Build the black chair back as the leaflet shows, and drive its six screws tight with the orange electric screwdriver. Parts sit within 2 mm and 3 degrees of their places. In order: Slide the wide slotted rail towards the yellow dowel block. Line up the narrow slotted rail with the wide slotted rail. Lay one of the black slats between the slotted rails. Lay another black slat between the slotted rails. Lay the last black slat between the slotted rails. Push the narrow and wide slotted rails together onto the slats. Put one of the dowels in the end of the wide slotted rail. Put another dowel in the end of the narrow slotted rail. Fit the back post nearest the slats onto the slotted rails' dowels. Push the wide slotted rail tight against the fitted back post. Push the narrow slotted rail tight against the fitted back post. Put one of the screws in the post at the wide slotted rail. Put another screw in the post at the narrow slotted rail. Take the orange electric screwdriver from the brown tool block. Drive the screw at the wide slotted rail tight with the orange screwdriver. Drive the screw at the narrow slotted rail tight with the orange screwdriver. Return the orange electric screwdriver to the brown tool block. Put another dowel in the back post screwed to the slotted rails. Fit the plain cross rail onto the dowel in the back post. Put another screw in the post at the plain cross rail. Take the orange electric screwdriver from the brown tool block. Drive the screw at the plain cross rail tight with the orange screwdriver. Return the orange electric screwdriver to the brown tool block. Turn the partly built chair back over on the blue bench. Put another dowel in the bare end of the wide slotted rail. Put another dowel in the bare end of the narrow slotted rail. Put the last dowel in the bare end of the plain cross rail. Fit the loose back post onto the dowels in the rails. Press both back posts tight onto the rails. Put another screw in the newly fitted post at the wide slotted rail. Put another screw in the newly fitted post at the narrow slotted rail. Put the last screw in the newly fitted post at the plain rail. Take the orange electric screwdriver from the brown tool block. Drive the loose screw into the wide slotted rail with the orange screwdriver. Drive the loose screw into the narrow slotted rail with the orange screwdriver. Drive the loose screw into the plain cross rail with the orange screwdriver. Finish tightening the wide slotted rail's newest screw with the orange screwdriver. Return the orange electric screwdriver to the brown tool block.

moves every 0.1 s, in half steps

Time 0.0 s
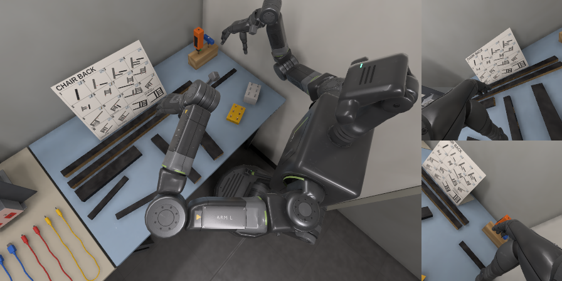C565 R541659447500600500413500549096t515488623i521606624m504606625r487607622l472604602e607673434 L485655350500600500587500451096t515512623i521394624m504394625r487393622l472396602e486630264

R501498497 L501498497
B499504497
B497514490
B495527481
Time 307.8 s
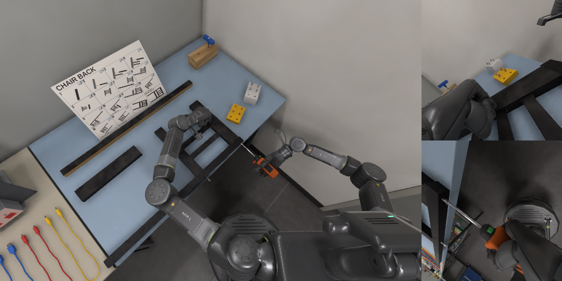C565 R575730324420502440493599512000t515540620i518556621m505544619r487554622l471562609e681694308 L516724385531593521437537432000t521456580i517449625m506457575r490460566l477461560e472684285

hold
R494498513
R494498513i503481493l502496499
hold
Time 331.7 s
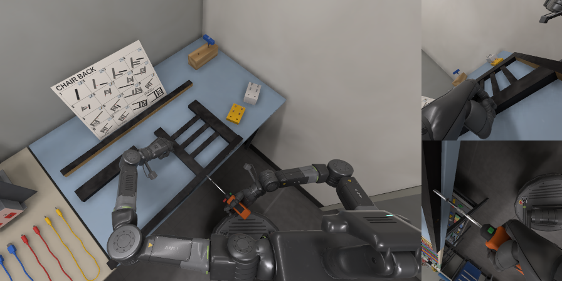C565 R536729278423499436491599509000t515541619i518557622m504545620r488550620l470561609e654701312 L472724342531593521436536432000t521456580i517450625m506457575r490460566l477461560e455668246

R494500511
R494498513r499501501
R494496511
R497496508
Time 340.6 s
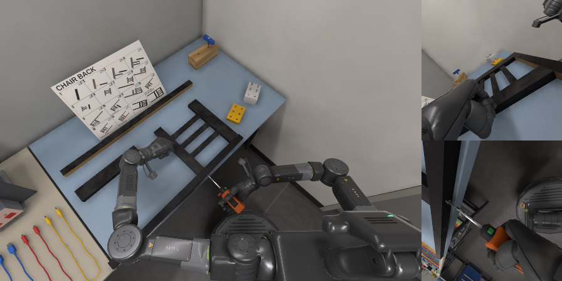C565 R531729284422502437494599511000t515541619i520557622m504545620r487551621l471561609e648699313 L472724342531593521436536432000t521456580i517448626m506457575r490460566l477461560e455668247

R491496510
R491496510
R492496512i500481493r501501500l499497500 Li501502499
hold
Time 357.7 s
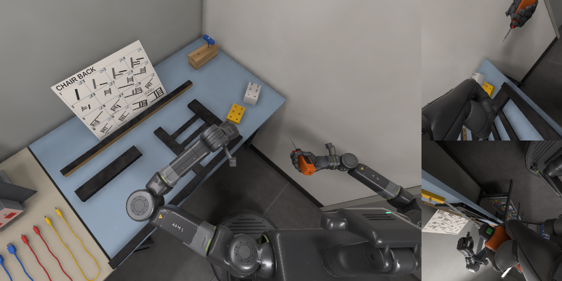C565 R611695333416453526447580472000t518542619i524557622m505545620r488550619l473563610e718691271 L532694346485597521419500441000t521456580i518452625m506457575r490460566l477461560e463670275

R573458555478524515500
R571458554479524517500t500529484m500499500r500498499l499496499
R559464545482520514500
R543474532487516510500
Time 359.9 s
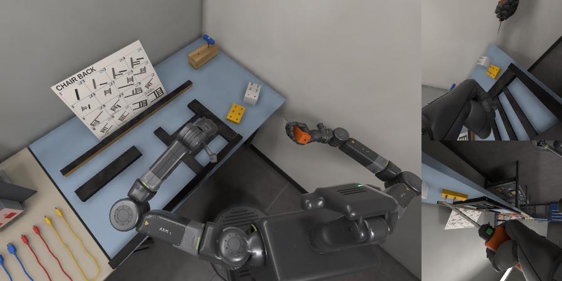C565 R600686365422449536438568460000t517541619i524557622m505545620r488549619l473563609e710687296 L506694349481596518430500428000t521456580i518452625m506457575r490460566l477461560e451670268

L496500501 B545519571
B548520577
B550521579
B551522578
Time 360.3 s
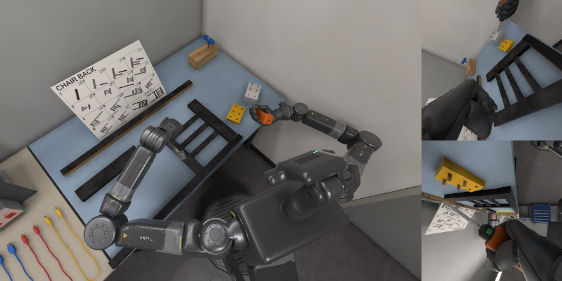C565 R559686384416449518448568447000t517541619i524557622m505545620r488549619l473563609e682687340 L470694347478597514448500414000t521456580i518452625m506457575r490460566l477461560e436670256

Rt501530485i496481493m500498499r501499500 B550521577
B547520575
R500496496 L500496496500500500500 B544519570
L502496495 B540516562
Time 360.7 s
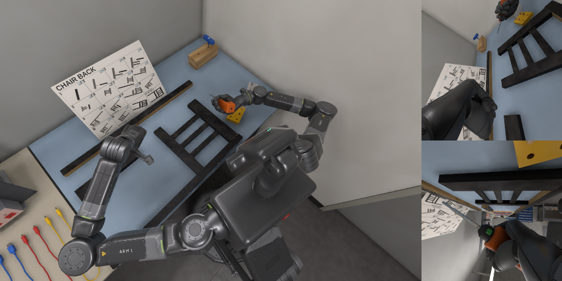C565 R516686393414449499461568438000t517541619i526557622m505545620r489550619l474564609e645687377 L438694338476597508468500405000t521456580i518452625m506457575r490460566l477461560e424670241

B535513554
B529511545
B521509533
Rt502531484i493481492r500499500l496496500 B514505521
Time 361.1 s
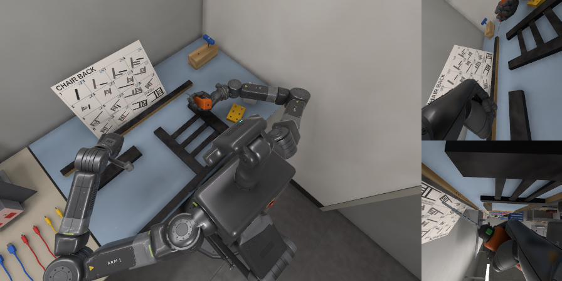C565 R492686393414449489469568433000t517541619i526557622m505545620r489550619l474564609e619687395 L421694329475597505479500402000t521456580i518452625m506457575r490460566l477461560e418670230

B506502510
hold
hold
hold
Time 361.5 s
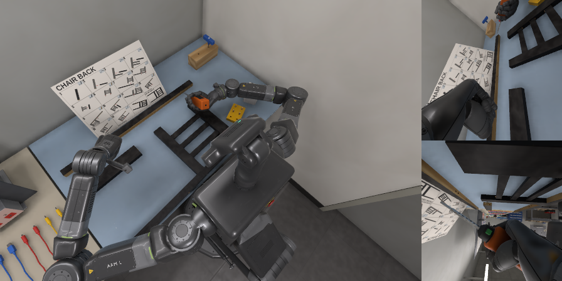C565 R491686393415449488469568433000t518540619i528555621m505545620r489550620l475565610e616686397 L420694328475597505480500402000t521456580i518452625m506457575r490460566l477461560e418670229

hold
hold
hold
hold
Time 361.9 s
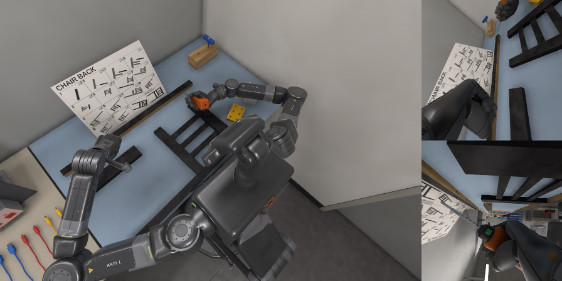C565 R490686393415449488469568433000t518541619i527555621m505545620r489550620l474565610e615687397 L420694328475597505480500402000t521456580i518452625m506457575r490460566l477461560e418670229

R504492522493506498500
R505490550486514497500
R505486571479520495500
R505484582474524495500
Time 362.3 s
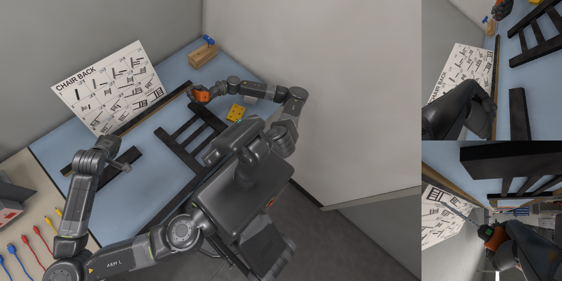C565 R491685405413450503463560429000t518541619i527555621m505545620r489550620l474565610e616686397 L420694328475597505480500402000t521456580i518452625m506457575r490460566l477461560e418670229

R508482590474526495500i492481492r500497499l495494499
R507482588474526495500
R506478590473526496500
R505480588473526496500t502531484i496482493
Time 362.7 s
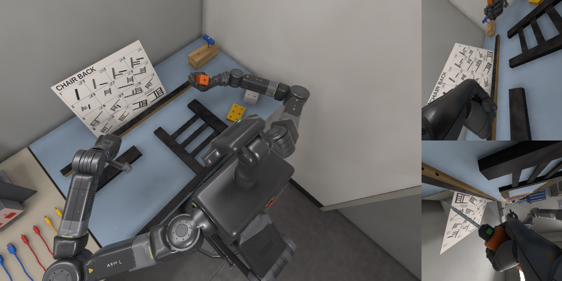C565 R492682426415456528451547427000t517541619i523556621m505545620r488549620l472563609e617685397 L420694328475597505480500402000t521456580i518452625m506457575r490460566l477461560e418670229

R505480588473526496500
R505480588473526496500
R505480588474526495500t504530484i503483495m500498499l501498500
R505480588474526493500r500501500
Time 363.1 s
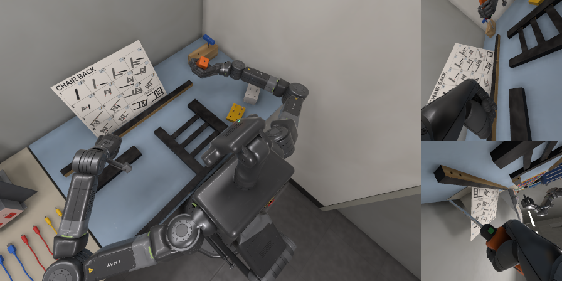C565 R494679446421466551439534429000t516542619i518558622m505545620r489548619l470560609e615683399 L420694328475597505480500402000t521456580i518452625m506457575r490460566l477461560e418670229

R504480587472526494500
R505478588473526496500i501480493r500499500
R504480591473526496500
R503480589474526495500
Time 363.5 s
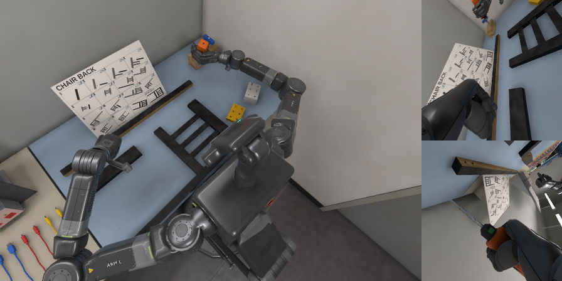C565 R495676466432480570427522436000t516542619i516559622m504545620r489548619l470559609e610678402 L420694328475597505480500402000t521456580i518452625m506457575r490460566l477461560e418670229

R503478589474526493500r500501500l501499500
R504478591472526494500
R503478589473526496500
R503480589473526496500t503530484i503479492r500498499
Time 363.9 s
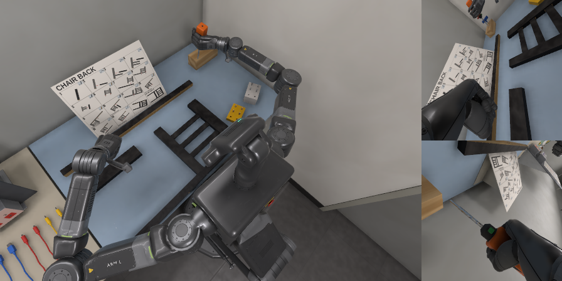C565 R496673486446497584416513447000t516542619i517559622m504545620r489549619l470559609e602670407 L420694328475597505480500402000t521456580i518452625m506457575r490460566l477461560e418670229

R501482584474524495500e442446517
R499488574479520495500e441454513
R495498558486514497500i496481493r500500501
R492512540i495482493l497497500
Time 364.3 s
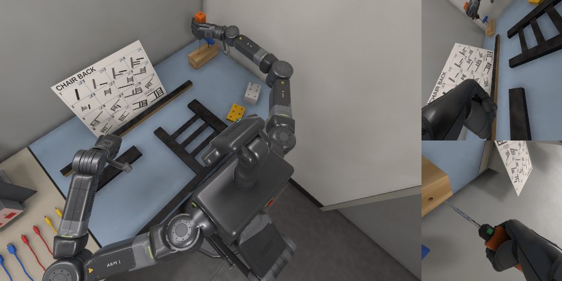C565 R496672501457509590410508456000t517541619i524557622m505545620r488550620l474562609e590662410 L420694328475597505480500402000t521456580i518452625m506457575r490460566l477461560e418670229

R490518528497502499500
R490518519499502498500
R493510509r500500499l498496500
hold
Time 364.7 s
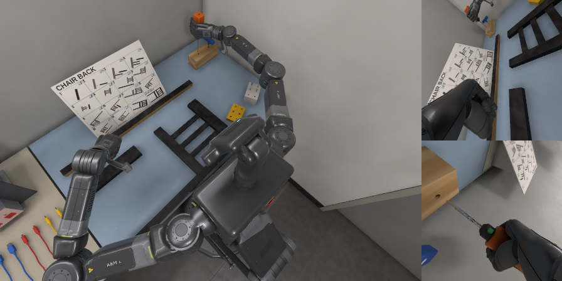C565 R495676505458509590410509457000t517541619i521557622m504545620r488550620l471562610e583665411 L420694328475597505480500402000t521456580i518452625m506457575r490460566l477461560e418670229

hold
Rr500498499l500495499
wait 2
R500496496
R500494494498500501500
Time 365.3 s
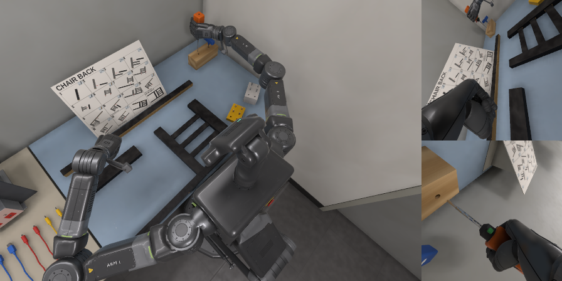C565 R495676505458509590410509457000t517541619i521557622m504545620r488549619l471561609e583665411 L420694328475597505480500402000t521456580i518452625m506457575r490460566l477461560e418670229

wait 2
R501494497
hold
R499498498
R501504497501500497500
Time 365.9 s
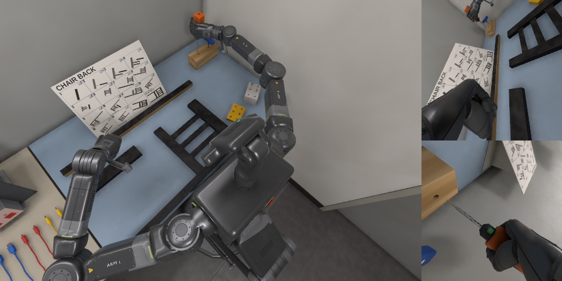C565 R495676505458510590410508457000t517541619i521557622m504545620r488549619l471561609e583665411 L420694328475597505480500402000t521456580i518452625m506457575r490460566l477461560e418670229

R502510499502500495500t501530484r500500501l500497500
R504512499502500495500
R502510499502500495500
Rr500501500l500496499
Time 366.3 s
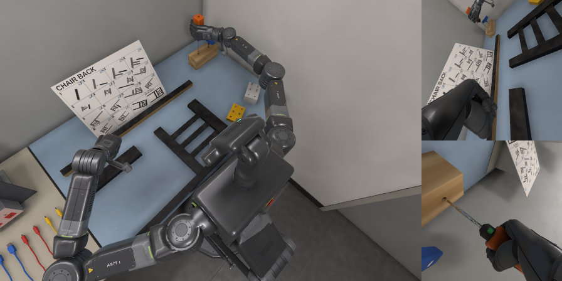C565 R495679505458509590410511457000t517541619i521557622m504545620r488550620l471562610e582666411 L420694328475597505480500402000t521456580i518452625m506457575r490460566l477461560e418670229

R501498497
hold
Rt501530484r500498499
R501494497
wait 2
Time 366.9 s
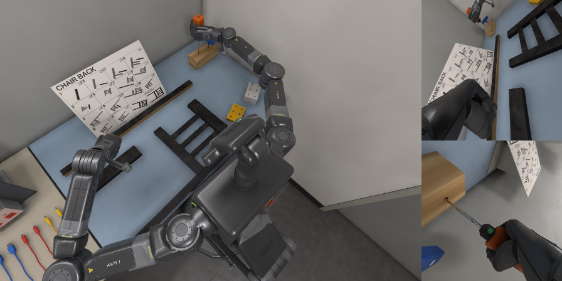C565 R495679506458509590410512457000t517541619i521557622m504545620r488549619l472561609e582666411 L420694328475597505480500402000t521456580i518452625m506457575r490460566l477461560e418670229

R500496496498500501500
R502496495
R503496497498500501500
hold
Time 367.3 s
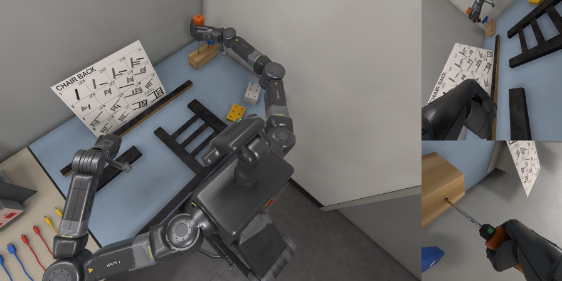C565 R495679505458510590410511457000t517541619i521557622m504545620r488549619l472561609e583666410 L420694328475597505480500402000t521456580i518452625m506457575r490460566l477461560e418670229

hold
hold
R501498497
R501504497
R500508496
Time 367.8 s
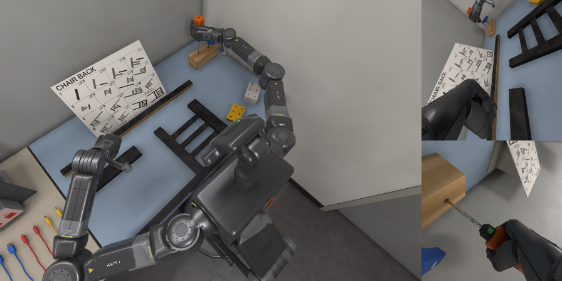C565 R495680505458510590410511457000t517541619i521557622m504545620r488549619l472561609e582666411 L420694328475597505480500402000t521456580i518452625m506457575r490460566l477461560e418670229

R500508496
R501508497
R501508497
R501506497
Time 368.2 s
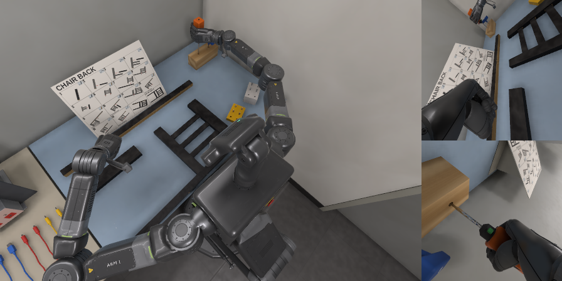C565 R495683505458510590410511457000t517541619i521557622m504545620r488549619l472561609e582668410 L420694328475597505480500402000t521456580i518452625m506457575r490460566l477461560e418670229

R501506497
R501508497
R500508496t500530484l499498500
R501506497
